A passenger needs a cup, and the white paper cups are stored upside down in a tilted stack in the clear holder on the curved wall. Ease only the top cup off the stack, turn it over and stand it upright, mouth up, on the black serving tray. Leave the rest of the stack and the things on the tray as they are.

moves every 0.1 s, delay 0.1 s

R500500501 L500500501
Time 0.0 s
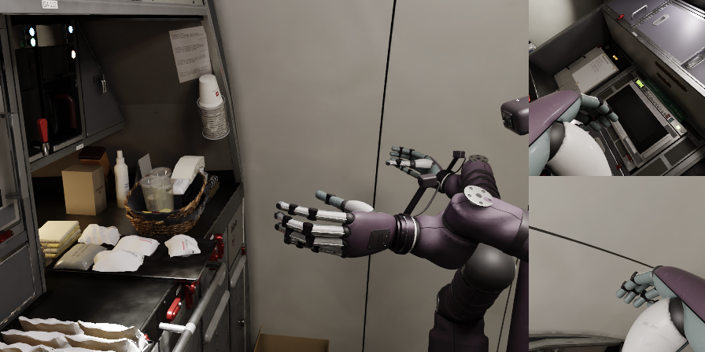C517 R591599615407484533534498594114t515476637i521609641m504609641r487610636l472611618e610621487 L517577455416486552551511585114t515524637i521391641m504391641r487390636l472389618e658614420

hold
Ri501500500r500488501l500497502
Ri502500500m501500500r501451491l498472508
Ri502500500m502500500r502430464l501433494
Rm502500500r503444438l505427459
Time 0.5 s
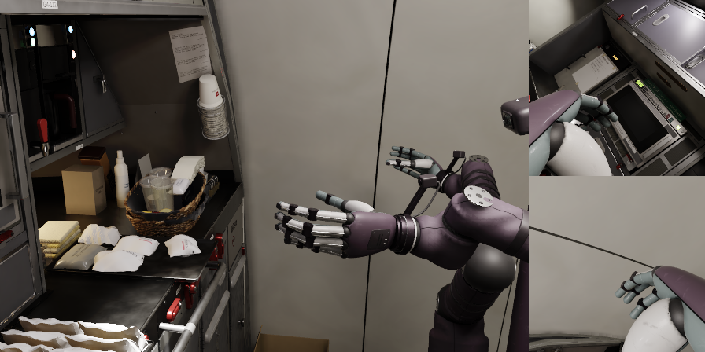C517 R591599615407484533534498594114t515476637i523609641m505609641r488572631l470589625e610621487 L518577455416486552551510585114t515524637i521391641m504391641r487390636l472389618e658614420

Rr502475453l506459441
Rl504491458
Rr501500492l502502482
Rl501501494
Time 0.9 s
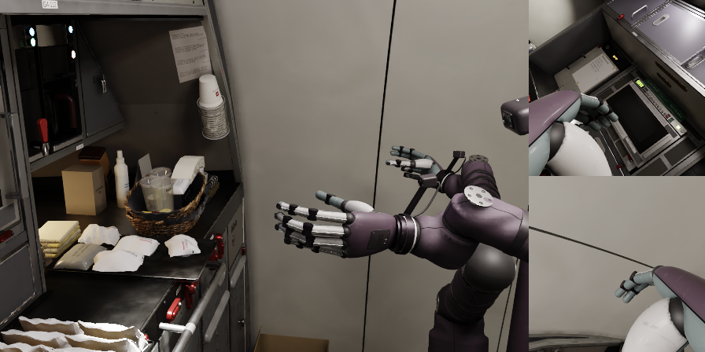C517 R591599615407484533534498594114t515475637i523609641m506609641r491532576l477531567e610621487 L518577455416486552551510585114t515524637i521391641m504391641r487390636l472389618e658614420

R498500502499499500500r500500496
R496500504499497501500t500501500m500499500
R492500508497494502500
R487499513495490504500i500499500m500499500
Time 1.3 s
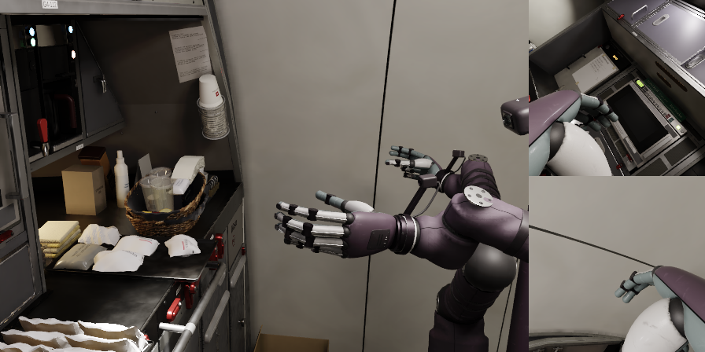C517 R590599616407484531532499595114t515475637i523609641m506609641r491532570l478532563e611621487 L518577455416486552551510585114t515524637i521391641m504391641r487390636l472389618e658614420

R480498517492486505500
R474498520489482506500t500501501i501498500m500499500e519467534
R469497522487481506500e514466540
R466497522486481506500t500501501i500499500m500498500e507468543
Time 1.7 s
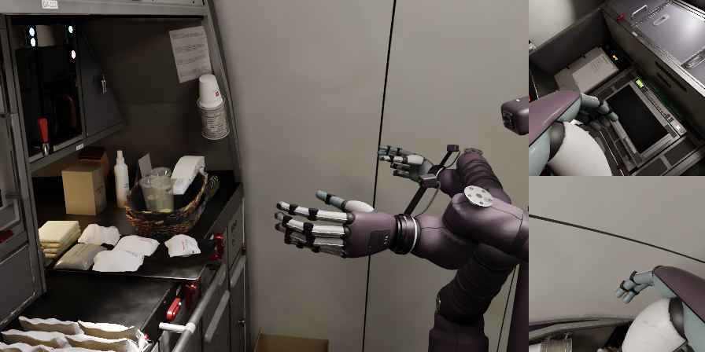C517 R584598620404481518517509598114t515477638i524607641m506608641r491532570l478532563e618613494 L518577455416486552551510585114t515524637i521391641m504391641r487390636l472389618e658614420

R464496521486481506500e505471543
R462495519485481506500t500501500i500499500e507474543
R460495518485482506500m500499500e502477542
R458494517484482506500t500501501i500498500m500498500e502480541
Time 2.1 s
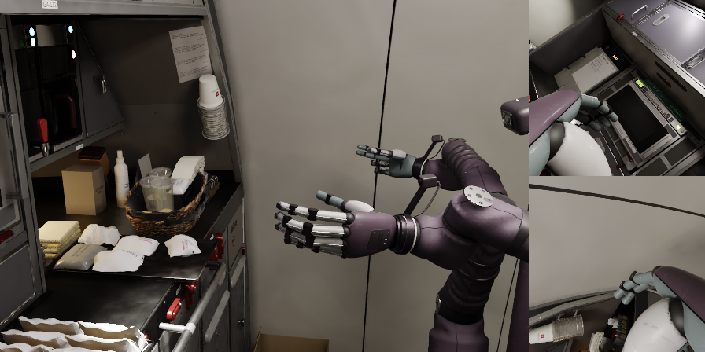C517 R572596626403476501494526597113t515478638i524606641m506606641r491532570l478532563e620603508 L518577456416486552551511585114t515524637i521391641m504391641r487390636l472389618e658614420

R456494516483483506500e501483540
R455493515482484506500t500502501i500498500e504485540
R453492513481485505500i500499500m500499500e505487538
R451491511481485505500i500499500e504488538
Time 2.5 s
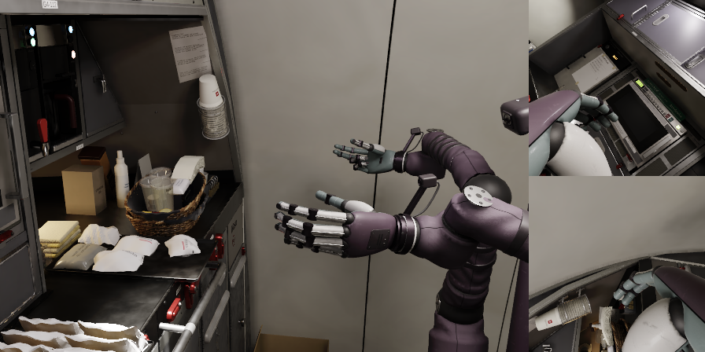C517 R558594630406468488474542587110t515480639i524604641m506605640r491532570l478532563e620597522 L518577456416486552551511585114t515524637i521391641m504391641r487390636l472389618e658614420

R449491510480486505500i500499500m500499500e503490537
R448490509480487505500t500501500m500499500e501492537
R447490508479488505500t500504501i500499500m500498500l500500499e500494536
R446489506479489505500t500508502i500496500m500496500r500501497l500500497e498495536
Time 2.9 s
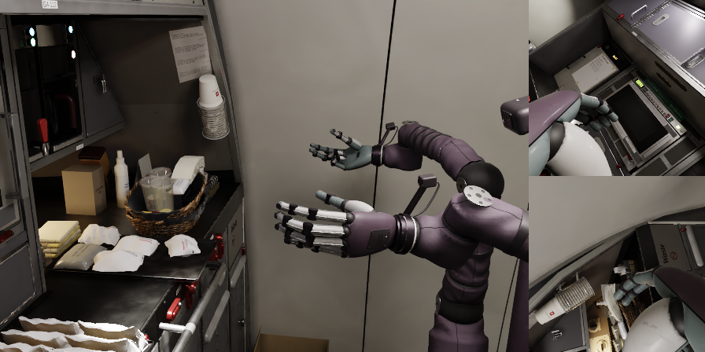C517 R541591633410460481459558570107t515481639i524603641m506604640r491532570l478532563e621593534 L518577456416486552551511585114t515524637i521391641m504391641r487390636l472389618e658614420

R445489505478490505500t500503501i500498500m500498500r500500499l500500499e497496535
R444488504478491505500t500499499i500499500m500499500r500500501l500500501e497497535
R444488503477492505500e496498535
R444487502477493505500i500499500m500499500e496500535
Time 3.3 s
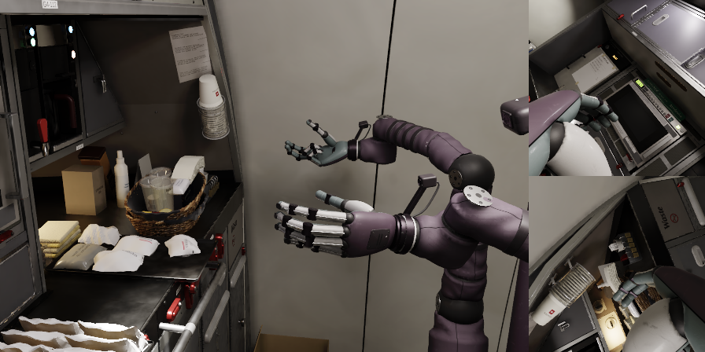C517 R524586634415450482448570549101t516485640i524601641m506601640r491532570l478532562e621592546 L517577456416486552551511585114t515524637i521391641m504391641r487390636l472389618e658614420

R445487500477494506500t499503501i500498500m500498500r500500499e495501534
R445487499477495506500t499502500i500499500m500499500r501500500e495502535
R446487498477496507500t500504501i500499500m500499500r500500499e495503535
R447487498476497507500t500507501i500497500m500497500r500501497l500501497
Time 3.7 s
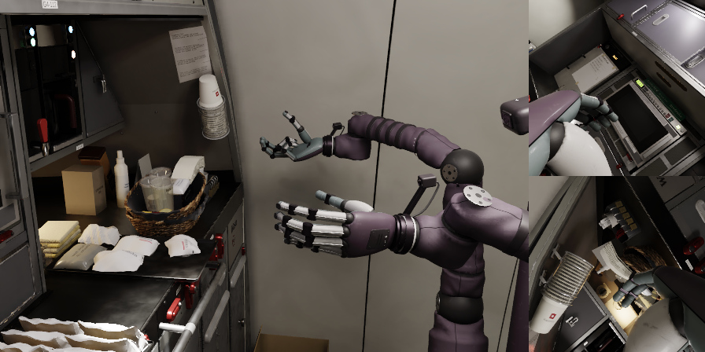C517 R506582635420441490441576526098t515486640i524599641m506599640r492532570l478532562e619592557 L517577456416486552551511585114t515524637i521391641m504391641r487390636l472389618e658614420

R449487497476498507500t500501500i500498500m500498500r499500500l501500500
R451487497476499508500t500504500i500497500m500497500r500500499l500500499
R456488497478500508500t500498499r500500502l500499502
R462488498480502508500t500503500i500496500m500496500r500500499l500500499e511523569
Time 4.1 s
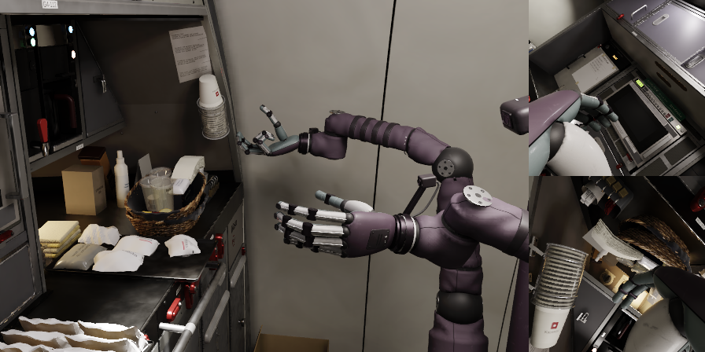C517 R489577635425434504434575503090t515491640i524596641m506596640r491532568l478532561e618594571 L517577456416486552551511585114t515524637i521391641m504391641r487390636l472389618e658614420

R468487499482502508500t500497499i500499500m500499500r500500502l500500501
R469486497483503509500i500501500
R467488496482503510500t500498499i500501500
R466489495481504511500
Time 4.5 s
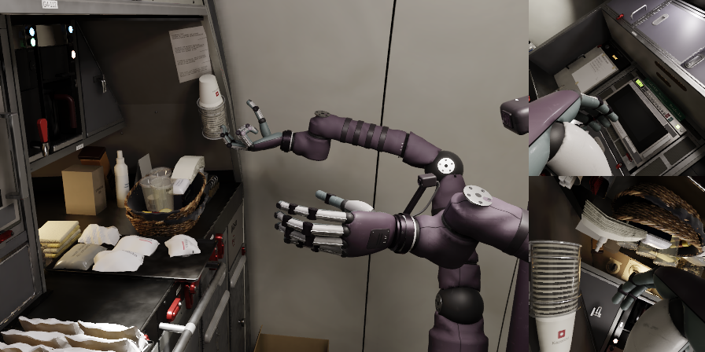C517 R479573636432430520427568490091t515489640i524595641m506595640r491532570l478532562e620601592 L518577456416486552551511585114t515524637i521391641m504391641r487390636l472389618e658614420

R467490495481505512500t500501500i500499500m500499500
R469490496481505514500
R472491497481506514500t500501500i500498500m500498500e465521520
R476492498482506515500t500501500e464524521
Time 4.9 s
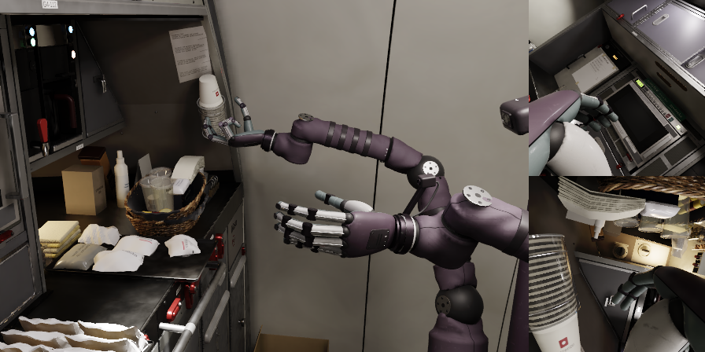C517 R468569635444427539418553480089t515490639i524594641m506594640r491532570l478532562e610606598 L517577456416486552551510585114t515524637i521391641m504391641r487390636l472389618e658614420

R480491499483507516500t500502500i500498500e463525518
R484491500484508517500e462527516
R487491501484508517500m500499500e462526512
R491492502487508516500i500499500
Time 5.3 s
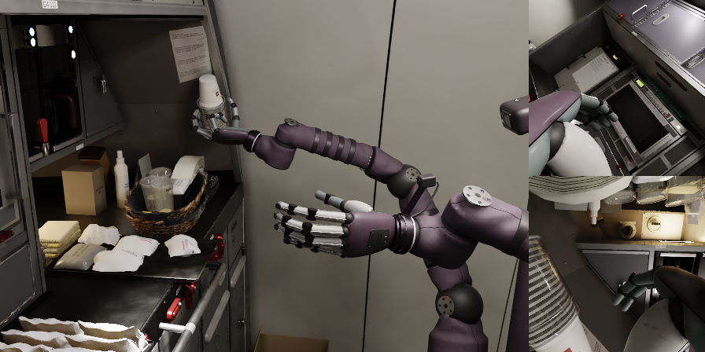C517 R462567636460428557408534479086t515492639i524592641m506593640r491532570l478532562e598614605 L517577456416486552551511585114t515524637i521391641m504391641r487390636l472389618e658614420

R494494501489507514500
R497496501492505511500
R499497501495503508500
R500498501497502504500 L501499499
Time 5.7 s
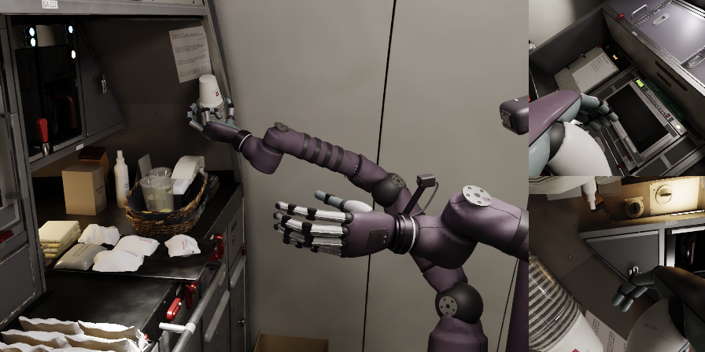C517 R461566638475432569403517482085t515492639i523592641m506592640r491532570l478532562e588621606 L517577456416486552551510585114t515524637i521391641m504391641r487390636l472389618e658614420

R501498500499501502500
hold
hold
hold
hold
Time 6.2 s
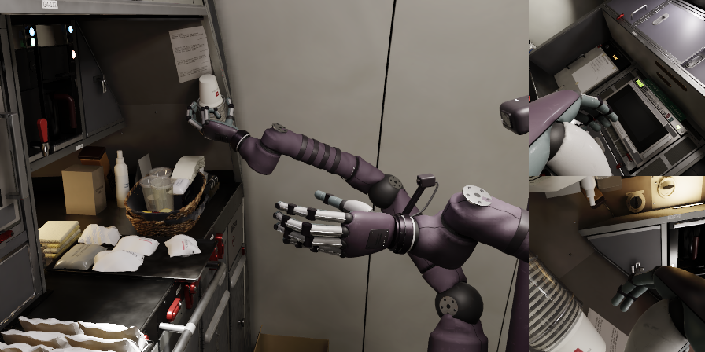C517 R461565638478432570402514483085t515492639i523592641m506592640r491532570l478532562e586622606 L517577456416486552551510585114t515524637i521391641m504391641r487390636l472389618e658614420

hold
R502498499
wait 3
R501497503t500501500i500499500m500499500
R499495507m501500500
R497491516t500506501i500497500m500497500r500500499
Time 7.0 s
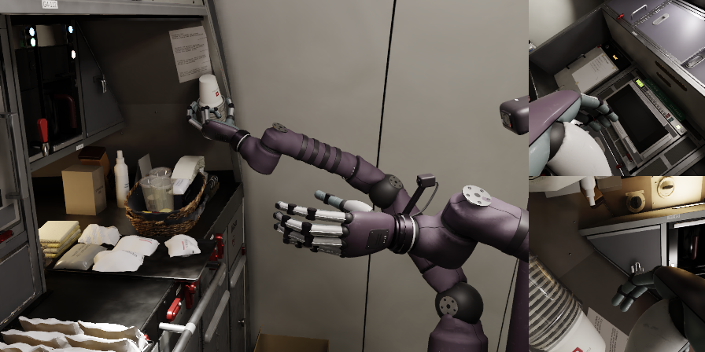C517 R461565638478432570402514483084t515492639i523591641m506592640r491532570l478532562e586622606 L517577456416486552551510585114t515524637i521391641m504391641r487390636l472389618e658614420

R496489524t500504500i500496500m500495500
R495487529t500505501i500497500m500497500
R496487530t500512500i500494500m500494499r500500497l500500497
R496489526t500502500i500499500m500498500r500500501l500499500
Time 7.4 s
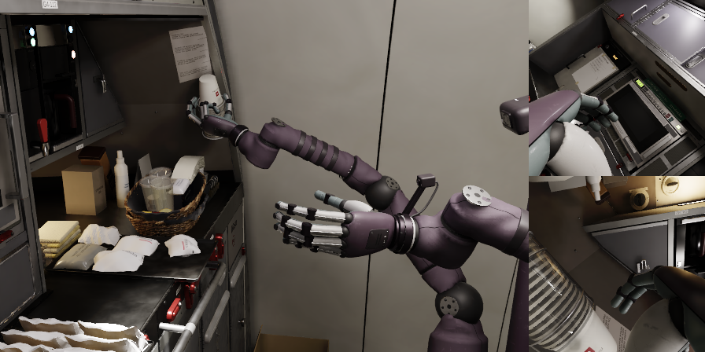C517 R460562645478432570402514483075t516498640i523588641m506588641r491532570l478532562e583623605 L517577456416486552551510585114t515524637i521391641m504391641r487390636l472389618e658614420

R497491521t500506500i500496500m500495500r500500499l500500499
R498493515t500498500i500498500m500499500r500500502l500500502
R499495510t500507500i500494500m500495500r500500499l500501499
Rt500499500i500499500m500498500r500500501l500500501
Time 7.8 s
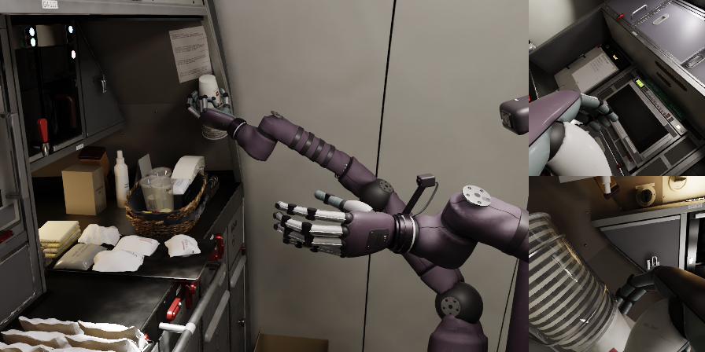C517 R458559653478432570402514483064t516504640i523583641m506583640r491532569l478532561e579624603 L517577456416486552551510585114t515524637i521391641m504391641r487390636l472389618e658614420

Rt500506499i500496499m500495499r500500498l500500499
Rt500496499i500501500m500501500r500500501l500500501
Rt500495499l500500501
Rt500495500
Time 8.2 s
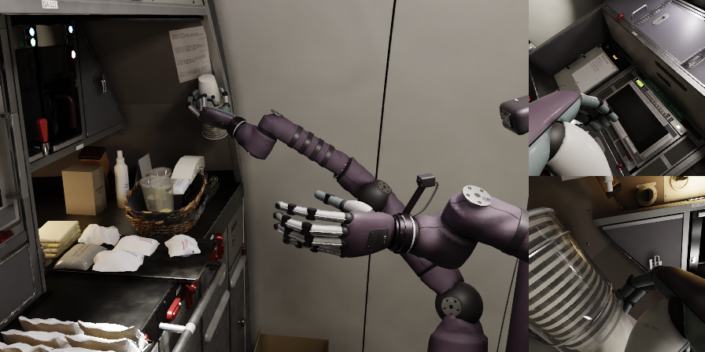C517 R458559654478432570402514483060t515505640i523581640m506580640r491532568l478532561e578625602 L517577456416486552551511585114t515524637i521391641m504391641r487390636l472389618e658614420

Rt500499500
hold
Rt500504500i500495500m500495500
Rt500504500
Rt500504500i500495500m500495500
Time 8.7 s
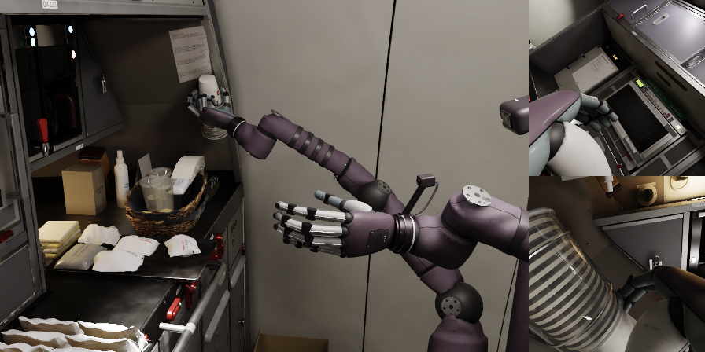C517 R457559654478432570402514483063t515502639i523581641m506580640r491532570l478532563e578625602 L517577456416486552551511585114t515524637i521391641m504391641r487390636l472389618e658614420

Rt500499500i501500500m500495500
Rt500501500i500499500m500499500
Rt500505500i500498499r500500497l500500498
R501498499t500506500r500500496l500500497
R501497498t500505500i500496500m500497499l500500497
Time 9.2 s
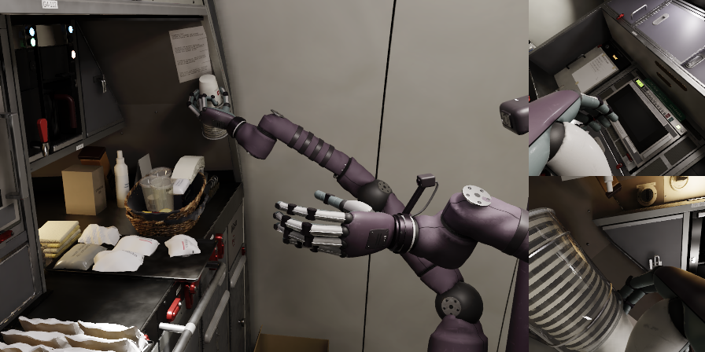C517 R457559654478432570402514483058t515504640i524578641m506577640r491532569l478532562e578625602 L517577456416486552551511585114t515524637i521391641m504391641r487390636l472389618e658614420

R501494497501500500500m500496499r500501496l500501497
R501490495503500500500t500504500l500501497
R501486493506500501500t500505500r500501497l500501497
R500483492508500501500
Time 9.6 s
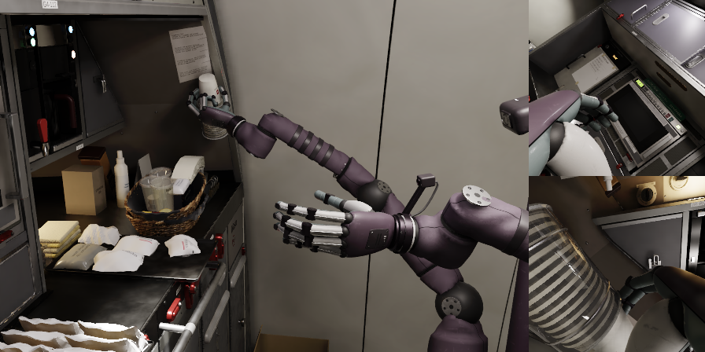C517 R457558653478431569402515483056t515505640i524577641m506576640r491533564l478533558e577624602 L517577456416486552551511585114t515524637i521391641m504391641r487390636l472389618e658614420

R500480489508499501500
R500477485507499500500
R500475482505499500500
R500473479t500506500i499496500m500497500r500501499l499501499
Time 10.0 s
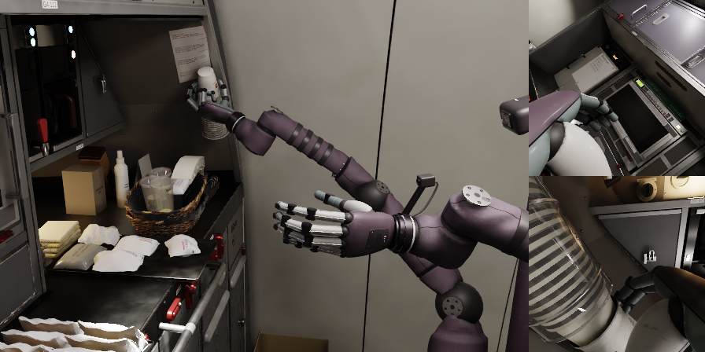C517 R457552650478426563402515484055t515506640i524576641m506575640r491534562l478533556e576624599 L517577456416486552551510585114t515524637i521391641m504391641r487390636l472389618e658614420

R500475477503500501500
R501479475505500501500
R502485476507499501500
R502491481
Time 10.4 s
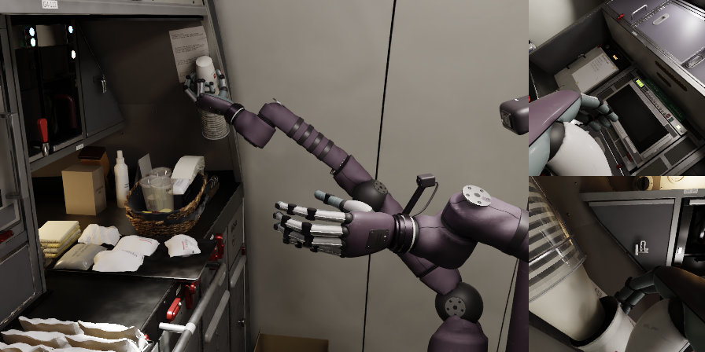C517 R457544643478423560402515484054t515506640i523575641m506574640r491535561l477534555e573622593 L517577456416486552551510585114t515524637i521391641m504391641r487390636l472389618e658614420

R502496487504499500500
hold
R502499497
hold
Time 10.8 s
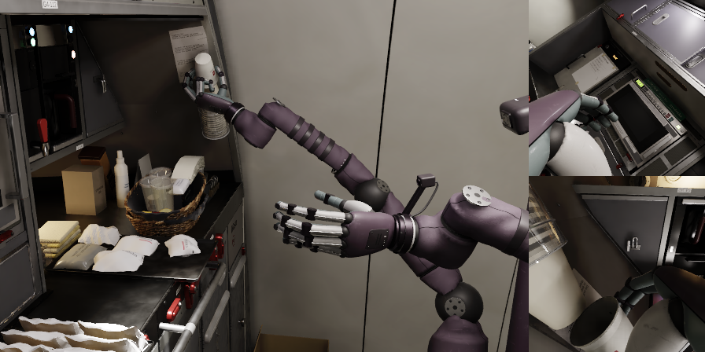C517 R457542637478420556403516484053t515507640i523575641m506574640r491535561l477534555e574621594 L517577456416486552551510585114t515524637i521391641m504391641r487390636l472389618e658614420

hold
hold
R500500495501502499500t500506500i500496499m500497500
R498503488503503498500
R493508476506505495500
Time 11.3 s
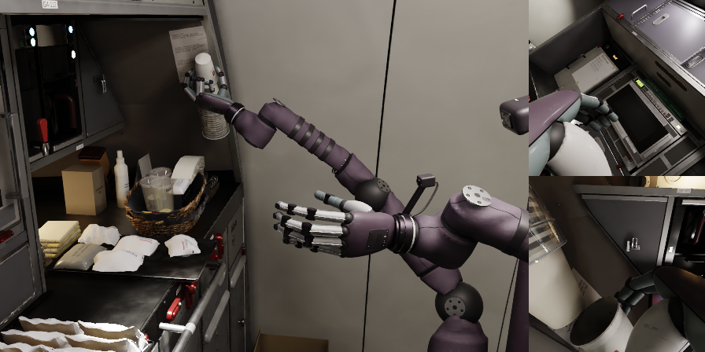C517 R457542637478420556403516485052t515507640i524575641m506574641r491535561l477534555e575621594 L517577456416486552551510585114t515524637i521391641m504391641r487390636l472389618e658614420

R490512464509507492500
R487518454512510488500
R486521446514511485500
R485525444516510484500
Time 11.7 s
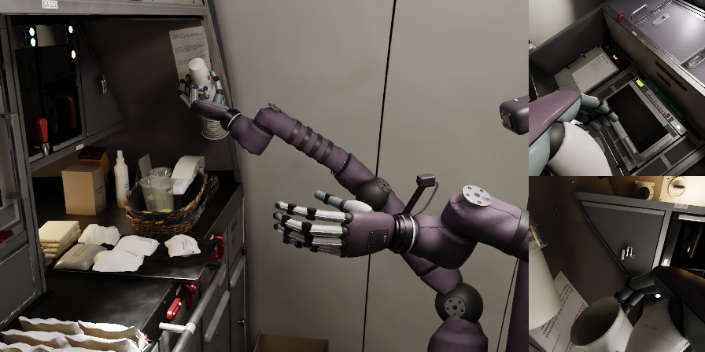C517 R454545627475417550403525493051t515507640i524574641m506573641r491535561l477534555e575620593 L517577456416486552551510585114t515524637i521391641m504391641r487390636l472389618e658614420

R486526444516509483500
R488527447517508483500
R489528448517508482500
R490529451517507482500
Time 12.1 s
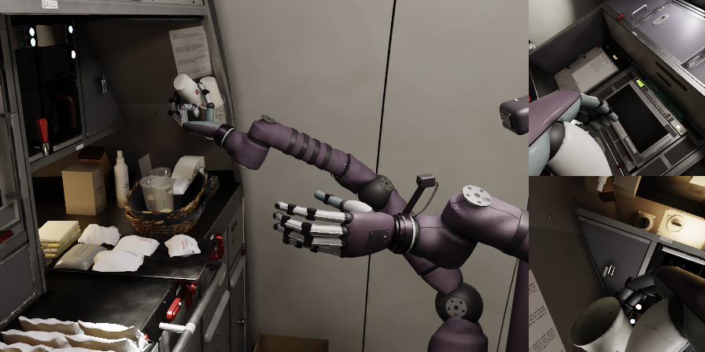C517 R448554609465414538410542510051t515508640i524574641m506573641r491535561l477534555e576617591 L517577456416486552551510585114t515524637i521391641m504391641r487390636l472389618e658614420

R491529452517506482500
R492528455517505482500
R493528457517504481500
R494528459517504481500
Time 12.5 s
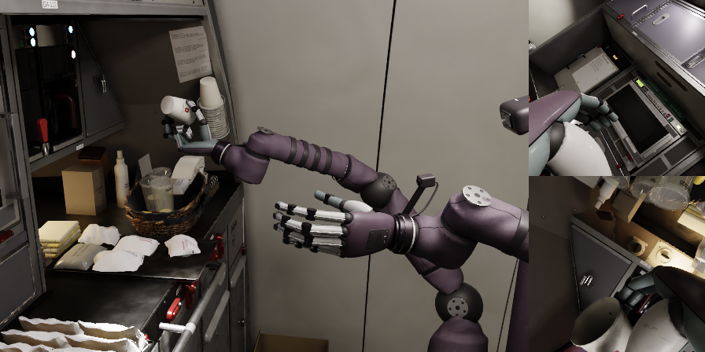C517 R444564592450417524421555526051t515508640i524574641m506573641r491535561l477534555e577615588 L517577456416486552551510585114t515524637i521391641m504391641r487390636l472389618e658614420

R496529461517503481500
R497528462518503482500
R497528465518502482500
R497528467518502482500
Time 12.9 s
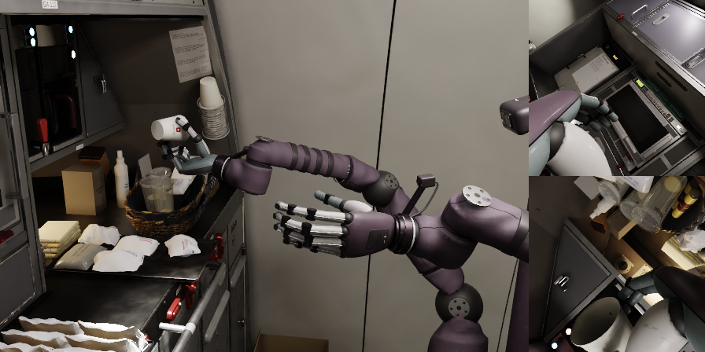C517 R441574578434426511435564541051t515508640i524574641m506573641r491535561l477534555e578613586 L517577456416486552551510585114t515524637i521391641m504391641r487390636l472389618e658614420

R498528469518501482500
R499527471519501482500
R500527472519500483500
R500527474519500483500
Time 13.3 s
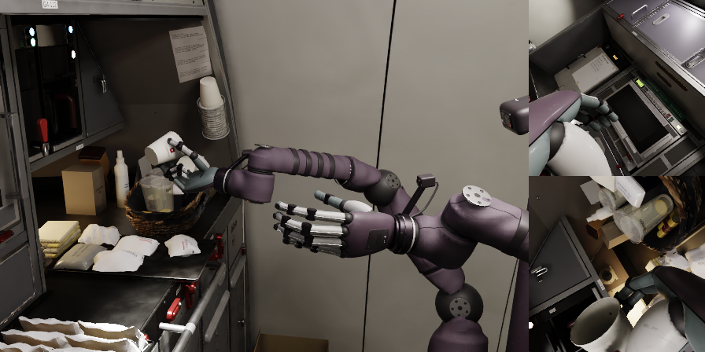C517 R439584567420440498449566555051t515508640i524574641m506573641r491535561l477534555e578612584 L517577456416486552551510585114t515524637i521391641m504391641r487390636l472389618e658614420

R501526476519500483500
R501526477519500483500
R502525479520500483500
R502526480520500483500
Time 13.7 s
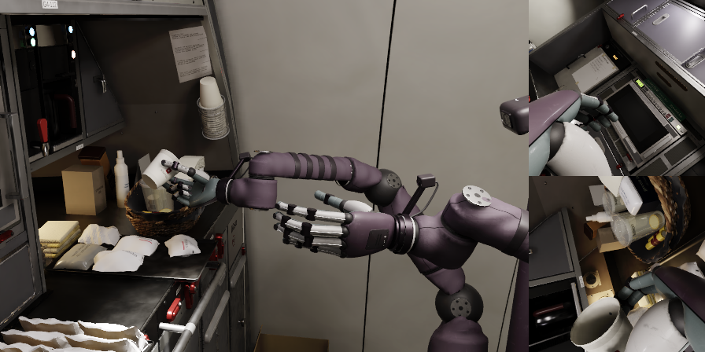C517 R439594558410457487461561569051t515508640i524574641m506573641r491535561l477534555e578611582 L517577456416486552551510585114t515524637i521391641m504391641r487390636l472389618e658614420

R503526482520500484500
R503526483520499484500
R503525485520499484500
R504524486520499484500
